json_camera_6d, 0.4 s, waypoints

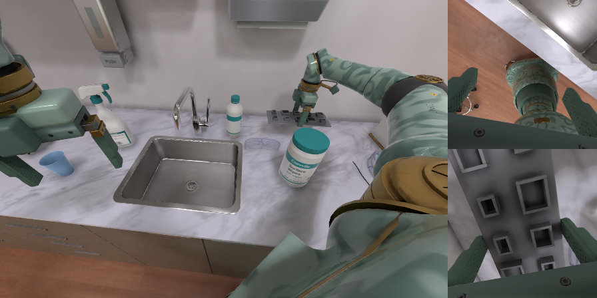R 314 -138 696, 0 71 71, -12 70 -70, 95. L -242 31 269, 0 70 71, 95 -21 21, 110. Base. Head -38 45. Camera 506, 0 -71 -71
{"right": {"position": [0.314, -0.138, 0.696], "rotation": [0.993, 0.083, -0.081, -0.116, 0.704, -0.701], "gripper": 0.095}, "left": {"position": [-0.242, 0.031, 0.269], "rotation": [-0.299, -0.679, 0.670, 0.954, -0.210, 0.213], "gripper": 0.110}, "base": [0.000, 0.000, 0.000], "head": [-0.662, 0.787]}

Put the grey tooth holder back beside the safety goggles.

{"right": {"position": [0.317, -0.099, 0.753], "rotation": [0.993, 0.081, -0.082, -0.115, 0.708, -0.696], "gripper": 0.089}, "left": {"position": [-0.242, 0.032, 0.268], "rotation": [-0.299, -0.679, 0.671, 0.954, -0.211, 0.213], "gripper": 0.110}, "base": [0.000, 0.000, 0.000], "head": [-0.661, 0.786]}
